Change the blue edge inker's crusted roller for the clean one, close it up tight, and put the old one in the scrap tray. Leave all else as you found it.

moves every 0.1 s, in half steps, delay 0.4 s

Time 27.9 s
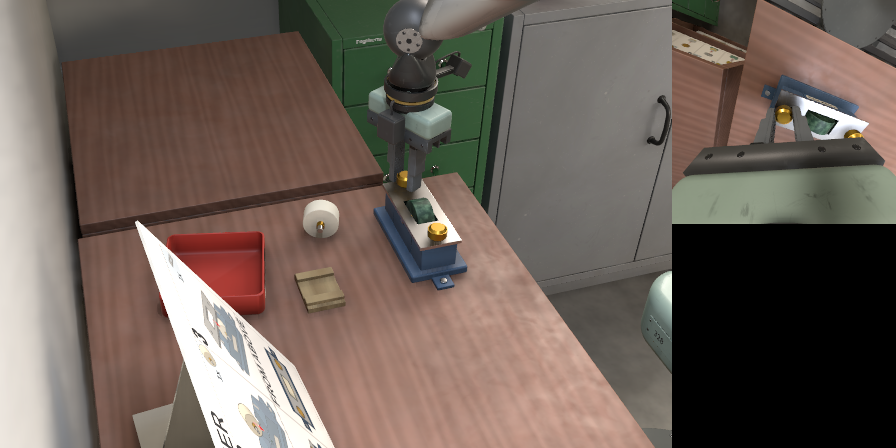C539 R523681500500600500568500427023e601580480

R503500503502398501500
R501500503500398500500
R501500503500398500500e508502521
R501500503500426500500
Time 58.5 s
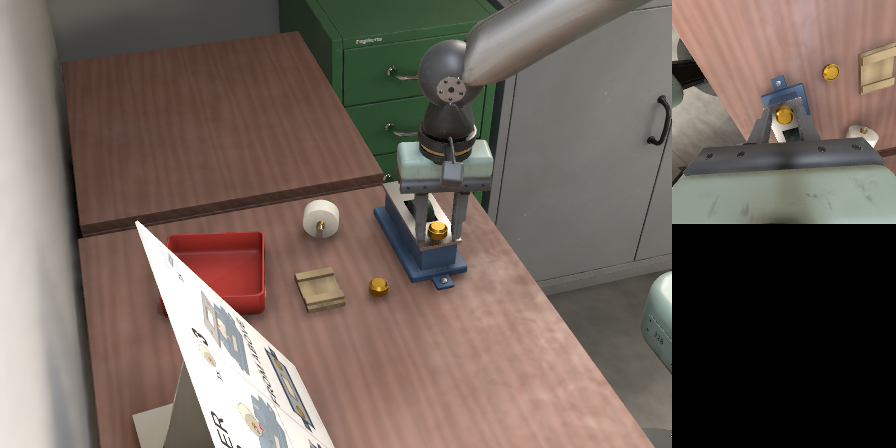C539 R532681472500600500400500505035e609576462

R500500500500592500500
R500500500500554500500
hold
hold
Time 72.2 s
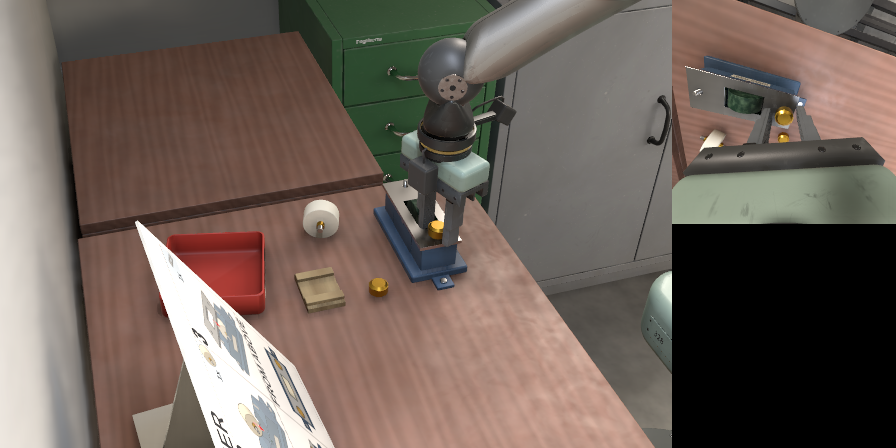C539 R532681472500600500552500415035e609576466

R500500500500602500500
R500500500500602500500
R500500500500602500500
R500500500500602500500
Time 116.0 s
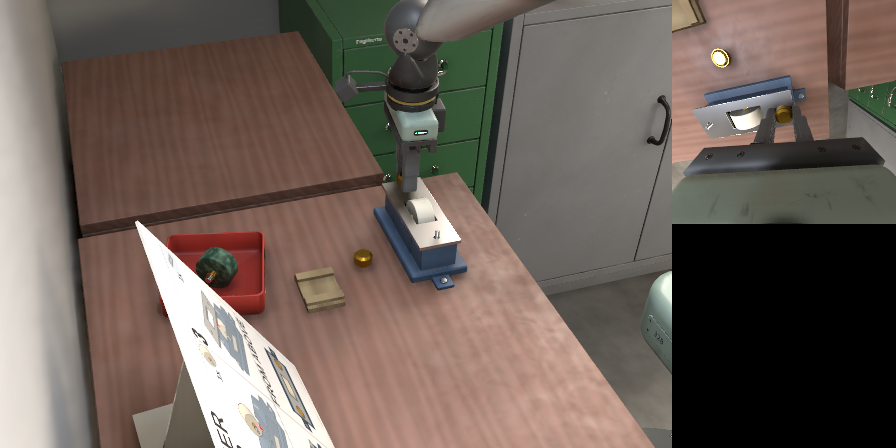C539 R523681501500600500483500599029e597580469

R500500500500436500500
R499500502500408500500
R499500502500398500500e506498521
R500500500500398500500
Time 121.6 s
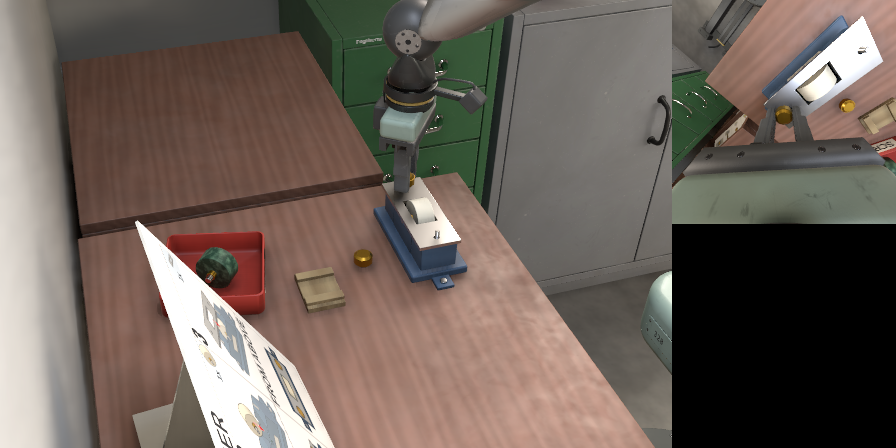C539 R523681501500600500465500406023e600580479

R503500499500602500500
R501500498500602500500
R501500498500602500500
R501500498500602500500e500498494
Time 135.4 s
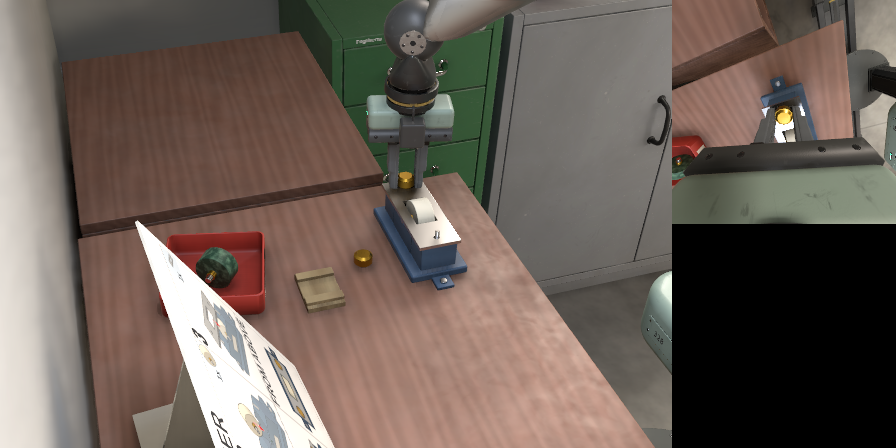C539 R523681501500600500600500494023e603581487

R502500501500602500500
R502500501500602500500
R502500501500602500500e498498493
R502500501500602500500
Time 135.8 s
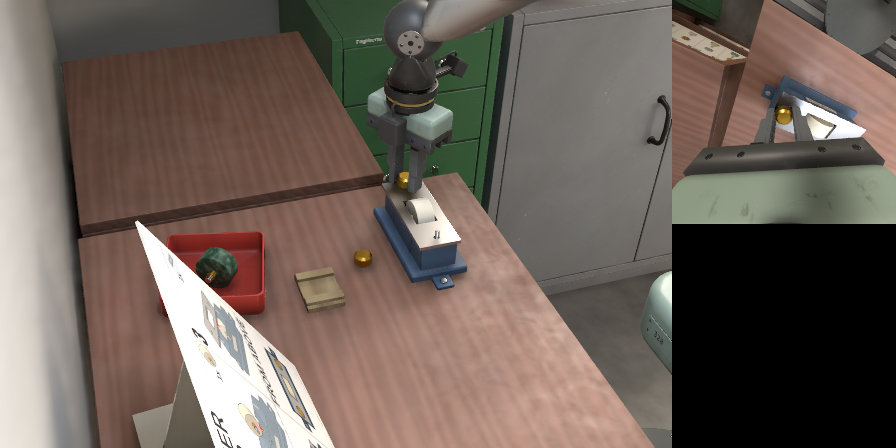C539 R523681501500600500566500425023e602581483

R502500501500602500500
R503500499500602500500
R503500499500602500500
R503500499500602500500
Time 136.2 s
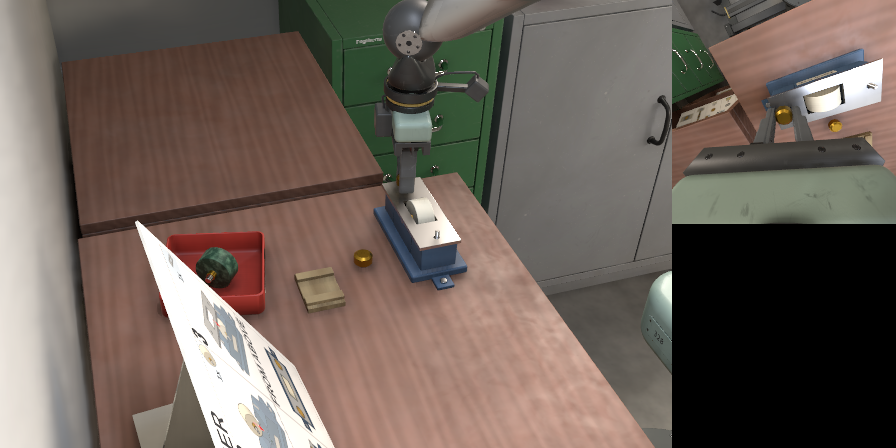C539 R523681501500600500494500400023e601580481

R503500499500602500500
R503500499500602500500
R503500499500602500500
R501500498500602500500
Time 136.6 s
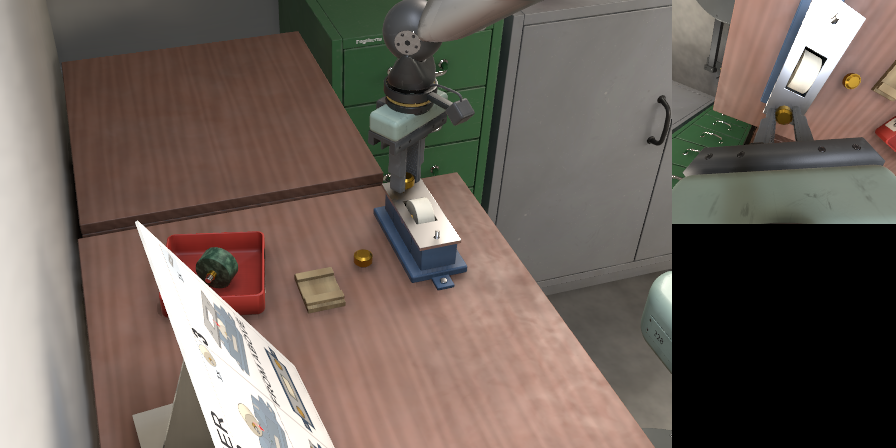C539 R523681501500600500425500434023e600580478

R501500498500602500500
R501500498500602500500
R501500498500602500500e500500494
R501500498500602500500
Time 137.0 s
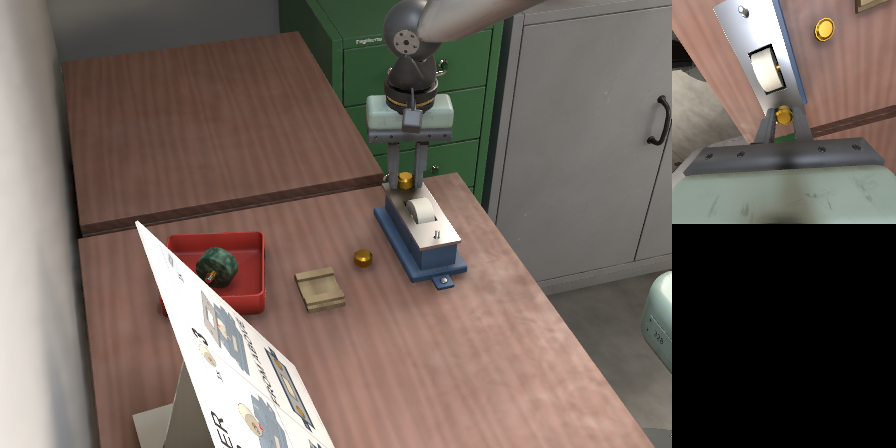C539 R523681501500600500400500506023e599580475

R500500500500602500500
R500500500500596500500
R500500500500560500500
hold
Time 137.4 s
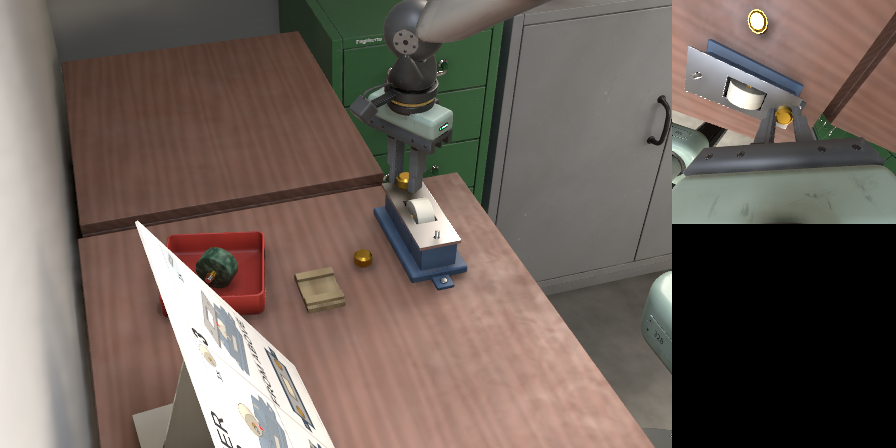C539 R523681501500600500434500575023e598580472

hold
hold
R500500500500500500512
hold
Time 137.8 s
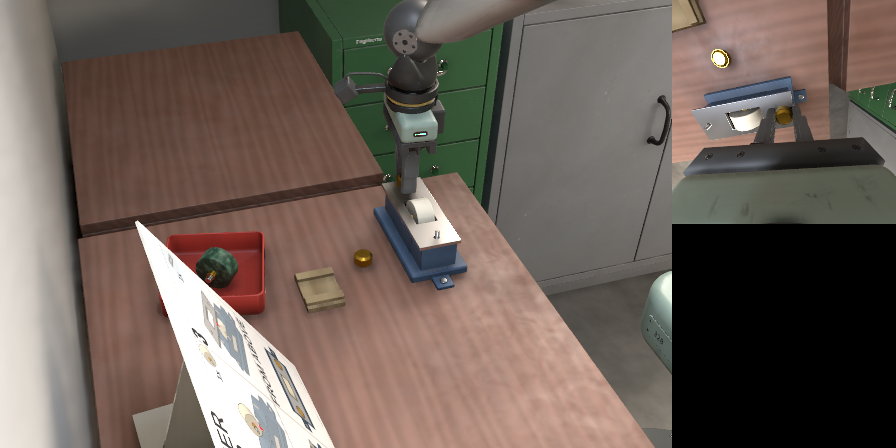C539 R523681501500600500484500599023e597580470

hold
hold
R500500500500476500500
R500500500500434500500
R500500500500408500500
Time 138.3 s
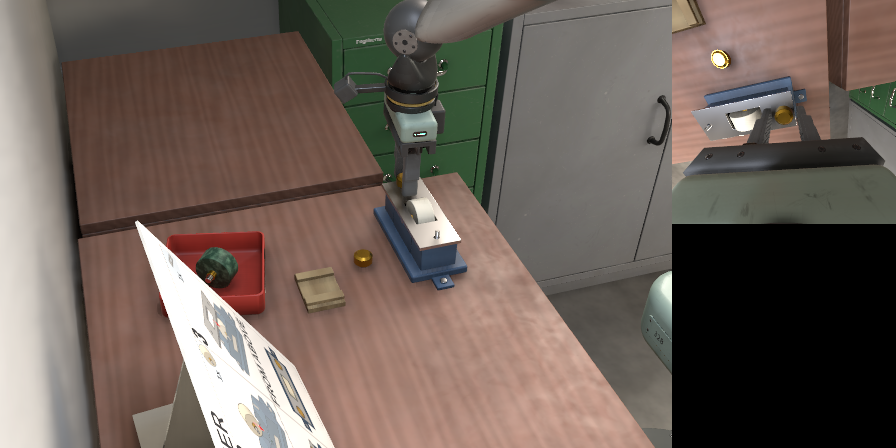C539 R523681501500600500484500599035e597580470

R500500500500400500500
R500500500500398500500
R500500500500398500500
R500500500500398500500
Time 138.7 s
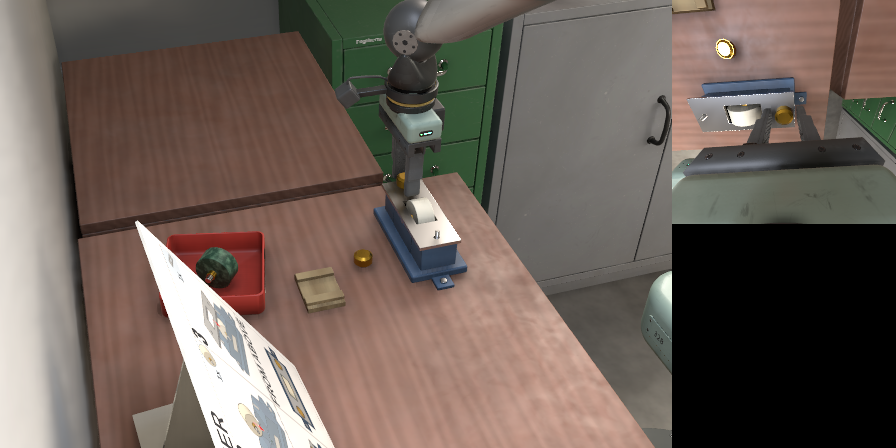C539 R523681501500600500461500592035e597580471

R500500500500398500500
R500500500500398500500
R500500500500398500500
R502500501500398500500e507500519
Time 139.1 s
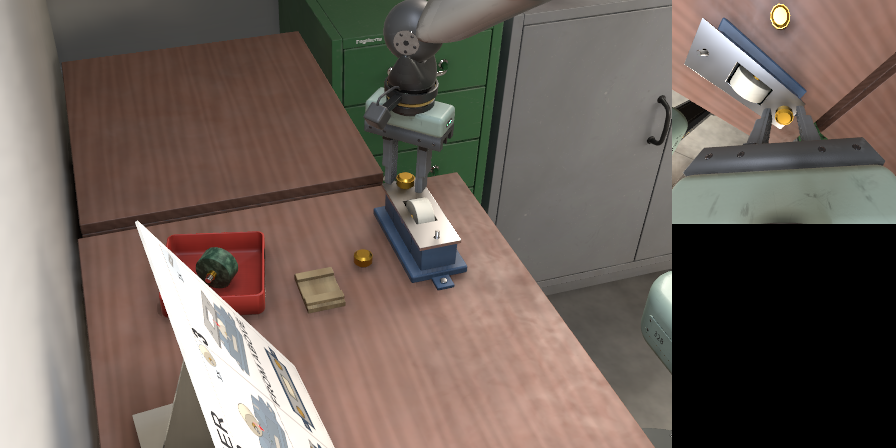C539 R523681501500600500412500547035e598580473

R500500500500398500500
R500500500500398500500
R501500498500398500500
R502500501500398500500
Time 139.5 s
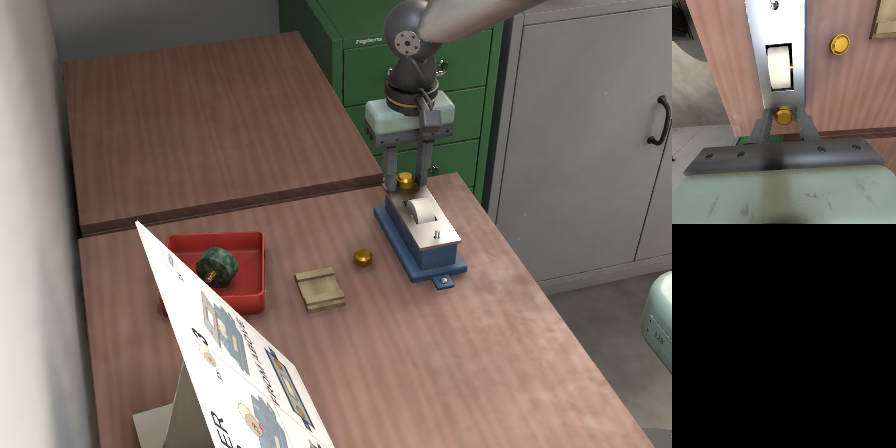C539 R523681501500600500408500462035e599580476

R500500500500398500500
R500500500501398498500
R499500502500398500500
R500500500500398500500
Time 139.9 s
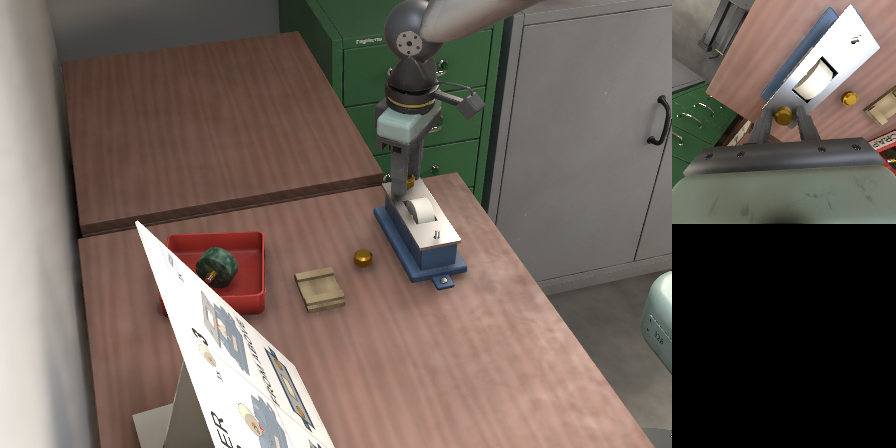C539 R523681501500600500453500412035e600580479

R500500500500398500500
R500500500500422500500
R500500500500464500500
hold
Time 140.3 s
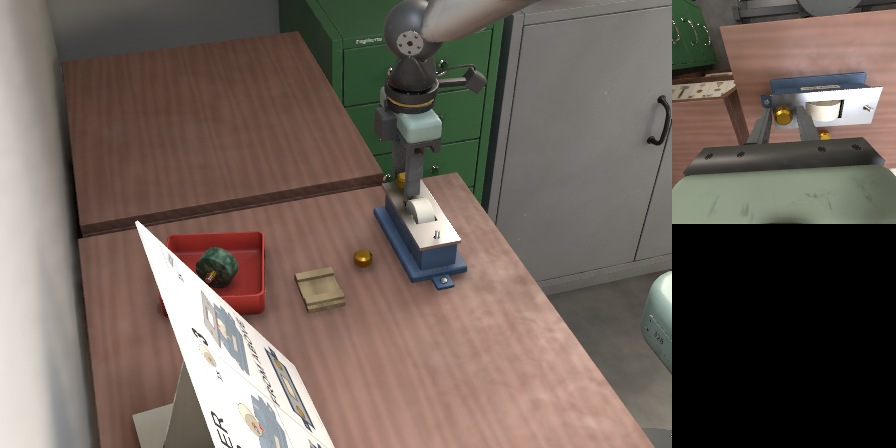C539 R523681501500600500538500408035e601580482

hold
R499500502500500500465
hold
hold
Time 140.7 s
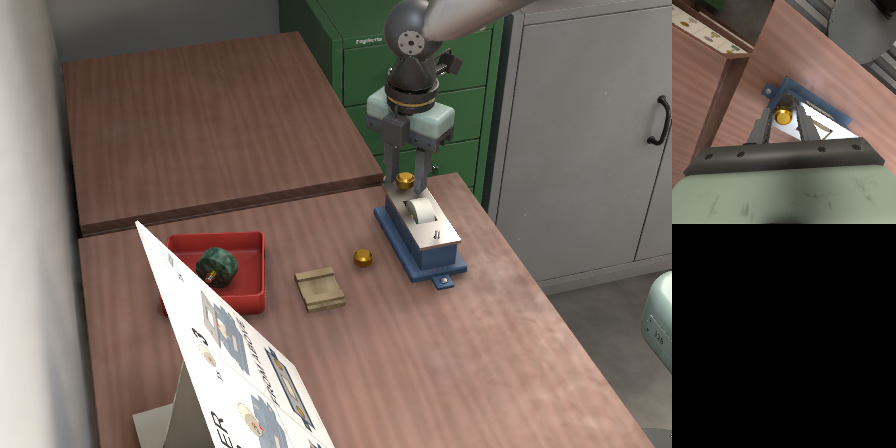C539 R523681501500600500581500442035e602581484

hold
R502500501500508500500
R502500501500546500500e500500500
R502500501500588500500
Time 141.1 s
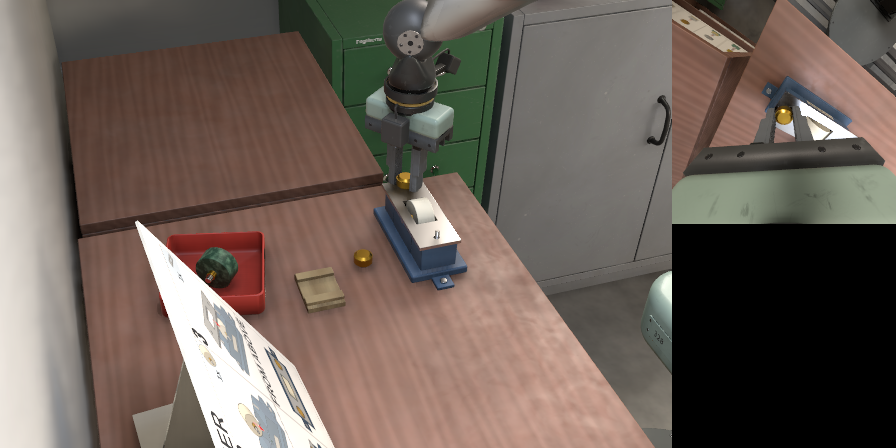C539 R523681501500600500581500442023e602581484

R502500501500606500500
R502500501500610500500
R502500501500610500500
R502500501500608500500
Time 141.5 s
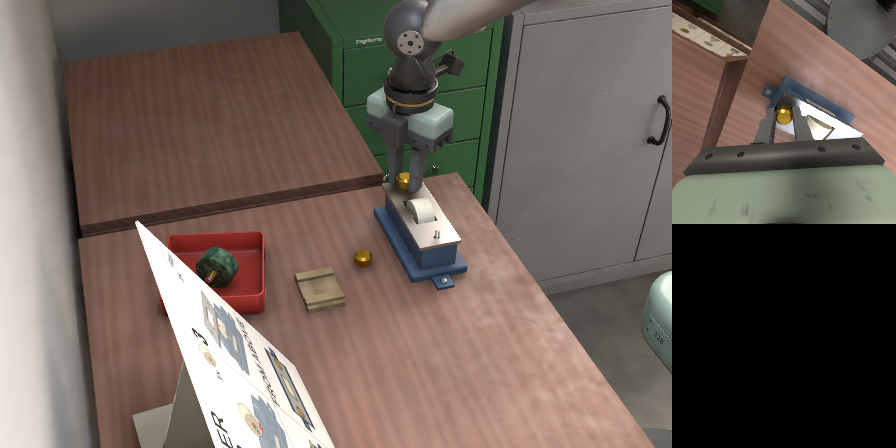C539 R523681501500600500572500431023e602581484

R502500501500608500500
R502500501500610500500
R503500499500610500500
R503500499500610500500
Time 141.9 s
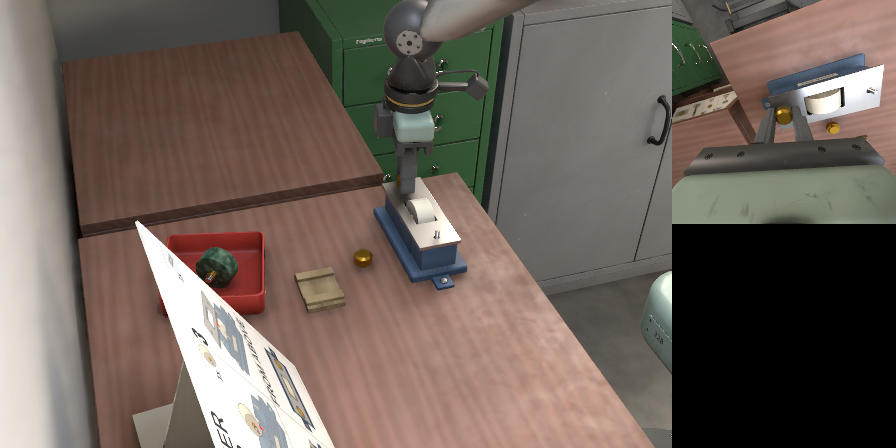C539 R523681501500600500498500400023e601580481

R503500499500610500500
R502500501500610500500
R502500501500610500500e498500493
R500500500500610500500
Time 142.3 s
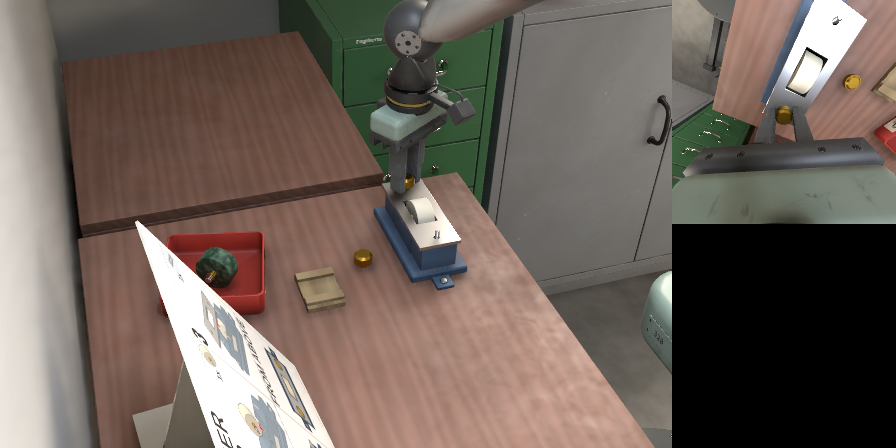C539 R523681501500600500425500433023e600580477

R501500498500608500500
R501500498500608500500
R501500498500608500500
R500500500500602500500
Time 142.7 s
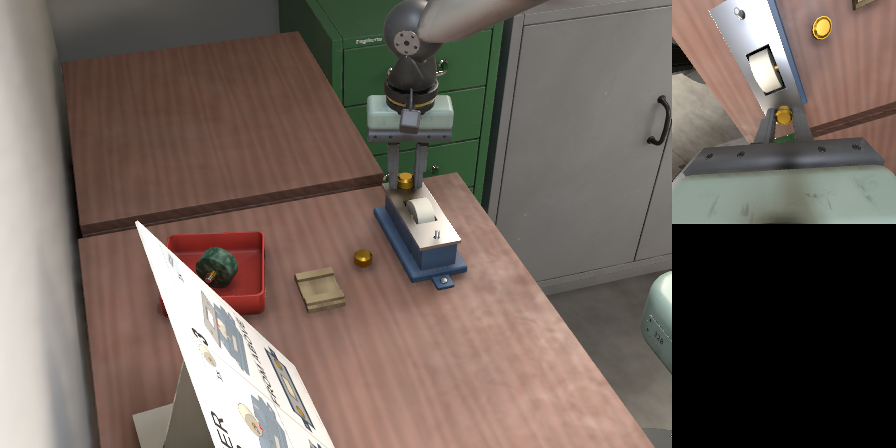C539 R523681501500600500401500510023e599580475

R500500500500564500500
hold
R502500501500506500500
hold
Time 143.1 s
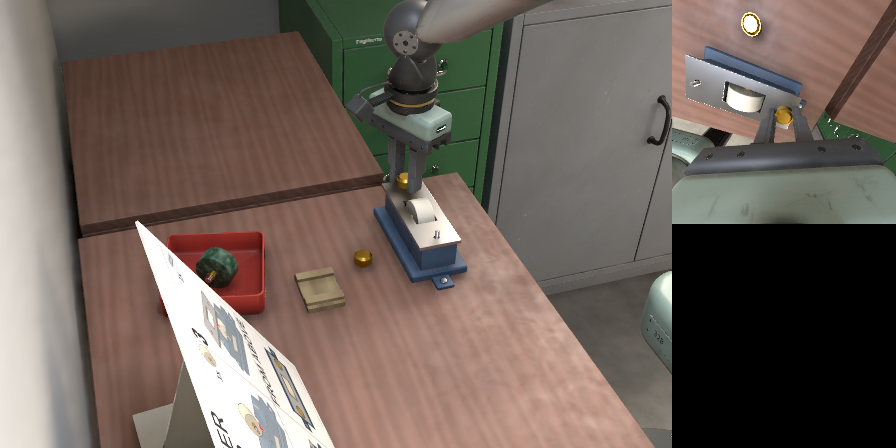C539 R523681501500600500440500580023e598580471

R500500500500504500521
hold
hold
hold
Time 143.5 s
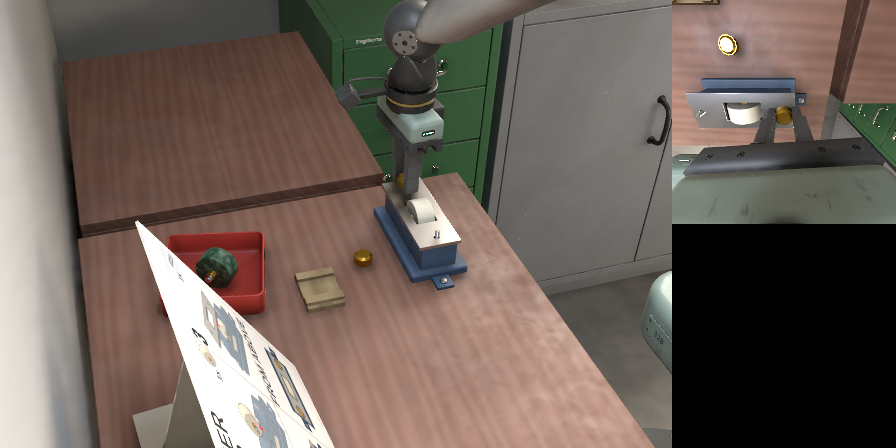C539 R523681501500600500464500593023e597580470

R501498498
R501480498
R499462497500494500500
R493458489500462500500
